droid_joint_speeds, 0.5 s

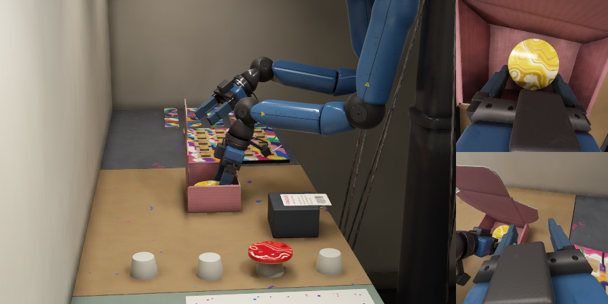R joints 7 -18 118 34 -51 -40, 493 -167 189, 78 35 -53, 41 -91 0, 66. L joints -35 4 84 -11 -73 35, 469 -4 32, 34 -1 -94, -3 -100 0, 92. Torso joints 831. Base. Camera 652 1876 717, -10 -95 -30, -99 11 0

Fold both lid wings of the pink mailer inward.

[0.00, 0.00, 0.00, 0.00, 0.00, 0.00, 0.30, -0.01, -0.02, 0.06, 0.00, -0.04, 0.00, 0.00, 0.000, 0.000, 0.000, 0.000]
